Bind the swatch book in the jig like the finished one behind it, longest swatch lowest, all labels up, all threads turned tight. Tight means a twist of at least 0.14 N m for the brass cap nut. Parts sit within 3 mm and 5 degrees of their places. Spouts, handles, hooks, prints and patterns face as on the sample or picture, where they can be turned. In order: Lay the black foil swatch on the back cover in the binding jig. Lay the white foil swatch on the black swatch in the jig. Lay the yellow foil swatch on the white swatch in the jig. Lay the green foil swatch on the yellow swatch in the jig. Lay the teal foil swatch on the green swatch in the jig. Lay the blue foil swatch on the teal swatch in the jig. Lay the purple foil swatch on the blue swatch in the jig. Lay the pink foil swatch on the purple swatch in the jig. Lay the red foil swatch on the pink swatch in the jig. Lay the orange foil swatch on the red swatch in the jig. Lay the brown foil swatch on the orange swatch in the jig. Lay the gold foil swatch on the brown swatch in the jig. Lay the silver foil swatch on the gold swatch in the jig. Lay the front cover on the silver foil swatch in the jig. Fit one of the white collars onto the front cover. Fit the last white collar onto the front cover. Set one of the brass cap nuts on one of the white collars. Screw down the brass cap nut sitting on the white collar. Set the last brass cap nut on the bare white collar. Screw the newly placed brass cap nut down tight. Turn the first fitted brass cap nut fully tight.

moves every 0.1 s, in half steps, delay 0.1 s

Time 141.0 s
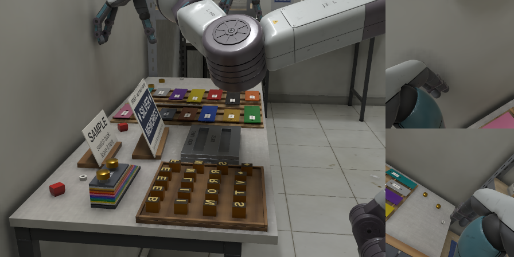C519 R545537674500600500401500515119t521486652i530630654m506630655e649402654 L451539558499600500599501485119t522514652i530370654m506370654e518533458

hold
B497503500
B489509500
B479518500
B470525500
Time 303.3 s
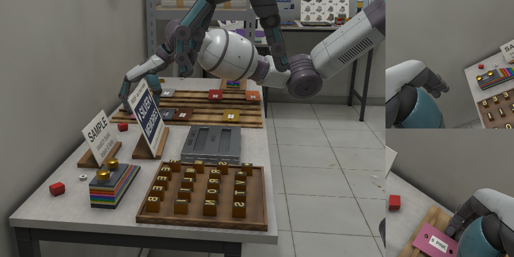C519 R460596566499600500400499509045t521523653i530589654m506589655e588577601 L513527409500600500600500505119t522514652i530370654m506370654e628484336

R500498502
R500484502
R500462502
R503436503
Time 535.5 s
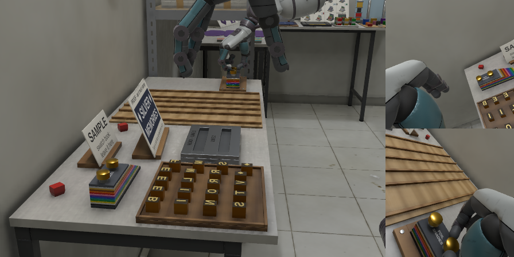C519 R537586658500600500409500458010t524535633i527576635m508554592e668500678 L513527409500600500600500505119t522514652i530370654m506370654e628484336

R502498500498554500500t501509497i501492497m500500496
R502498500498554500500m500500496
R502500500500556500500m500500496
R502500500500558500500m500500496
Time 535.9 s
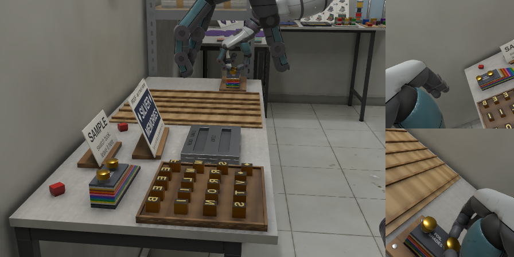C519 R538586658500600499400500494008t524536633i526576635m509554587e671498678 L513527409500600500600500505119t522514652i530370654m506370654e628484336

R502500500500558500500
R501500498500564500500m500500496
R501500498500572500500
R503500497500578498500e455516501
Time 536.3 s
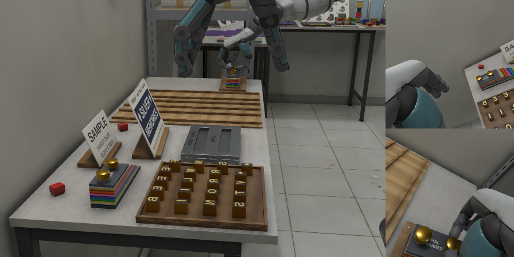C519 R538586659500600499407500537008t524536633i526576635m509554582e670499678 L513527409500600500600500505119t522514652i530370654m506370654e628484336

R503502497501588498500m500501498
R501500498501574498500t501505498i501495498m500501499
R501500498501528498500t500501500i500499500m500500501
R500500498503476497500t500499500i500501500
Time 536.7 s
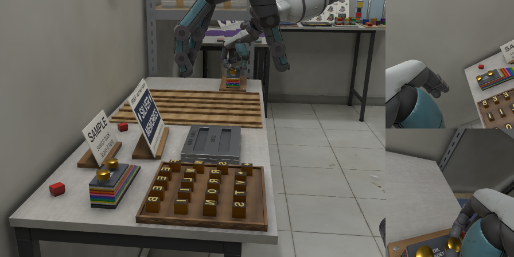C519 R538586658499600499442500582008t523537633i526576635m509555579e660503678 L513527409500600500600500505119t522514652i530370654m506370654e628484336

R500500500504434499500
R500500502502416500500t500498500
R501500504500420500500i500501499
R499500502499428502500t500495500i499503499
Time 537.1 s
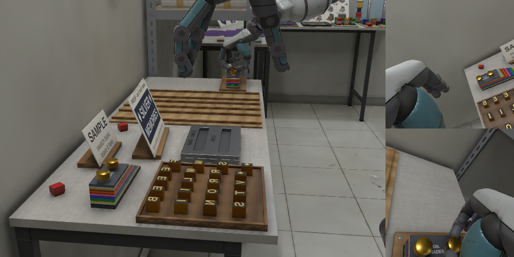C519 R538586658501600501417500555011t523535633i526578636m509554581e666501678 L513527409500600500600500505119t522514652i530370654m506370654e628484336

R498500500499434502500t500497500
R498498500500440502500t500499500i499503500m500499502
R498500500500444500500t501502500i500502500m500499507
R499500502500446500500m500500508
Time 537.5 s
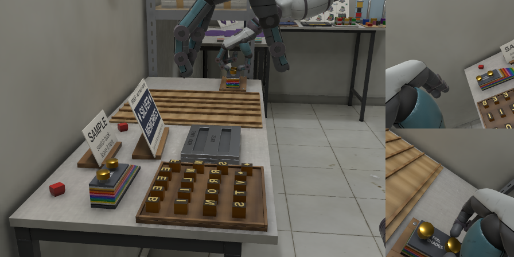C519 R538586658500600501400500510016t523531633i526581635m509554581e671498678 L513527409500600500600500505119t522514652i530370654m506370654e628484336

R497500503498462500500m500501508
R498500500498484500500t500501500m500501505
hold
hold
